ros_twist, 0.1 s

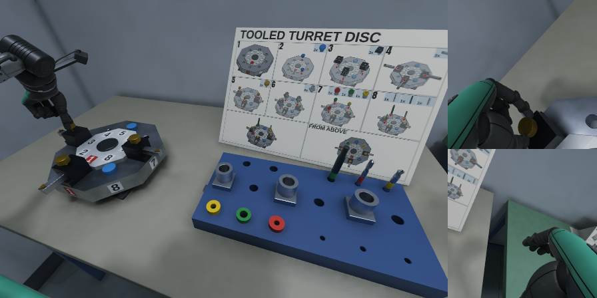R 372 -401 306, 0 1 -100, 90 -43 0, 96, tips 15 -12 123, 21 106 124, 4 106 125, -13 107 122, -28 104 102. L 472 623 105, 0 0 -100, -26 -96 0, 8, tips 4 -29 125, 25 -60 126, 7 -44 68, -10 -42 61, -22 -41 56. Base. Head 17 32. Camera 153 26 385, 72 25 -64, 29 -96 -5

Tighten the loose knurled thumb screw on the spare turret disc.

right_twist: {linear: {x: 0.000, y: 0.000, z: 0.000}, angular: {x: 0.00, y: 0.00, z: 0.00}}
right_gripper: {position: 0.096}
right_thumb: {thumb_x: 0.000, thumb_y: 0.000, thumb_z: 0.000}
right_index: {index_x: 0.000, index_y: 0.000, index_z: 0.000}
right_middle: {middle_x: 0.000, middle_y: 0.000, middle_z: 0.000}
right_ring: {ring_x: 0.000, ring_y: 0.000, ring_z: 0.000}
right_little: {little_x: 0.000, little_y: 0.000, little_z: 0.000}
left_twist: {linear: {x: 0.000, y: 0.000, z: 0.000}, angular: {x: 0.00, y: 0.00, z: 0.00}}
left_gripper: {position: 0.000}
left_thumb: {thumb_x: -0.063, thumb_y: 0.116, thumb_z: 0.022}
left_index: {index_x: 0.048, index_y: -0.089, index_z: 0.036}
left_middle: {middle_x: 0.000, middle_y: 0.000, middle_z: 0.000}
left_ring: {ring_x: 0.000, ring_y: 0.000, ring_z: 0.000}
left_little: {little_x: 0.000, little_y: 0.000, little_z: 0.000}
cmd_vel: {linear: {x: 0.000, y: 0.000}, angular: {z: 0.00}}
head: {pan: 0.00, tilt: 0.00}
